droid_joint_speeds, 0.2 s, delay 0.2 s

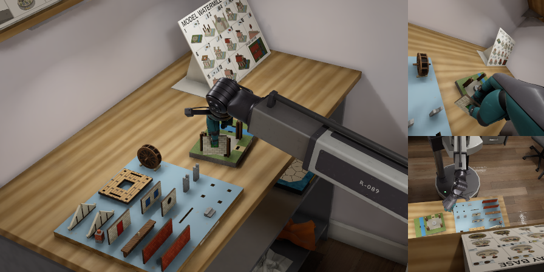R joints 23 99 139 -28 -75 51, 659 -338 985, -1 1 -100, 30 -95 -1, 0, tips 15 40 122, 23 55 121, 6 54 123, -8 29 64, -17 31 57. Torso joints 592. Base. Camera 336 1049 1954, 20 -80 -56, -97 -24 -2

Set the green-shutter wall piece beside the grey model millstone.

[0.10, 0.01, 0.144, -0.17, -0.30, 0.48, 1.00, 0.000, 0.000, 0.000, 0.000, 0.000, 0.000, 0.000, 0.000, 0.000, 0.000, 0.000, 0.000, 0.000, 0.000, 0.000, 0.000, 0.000, 0.000, 0.00]
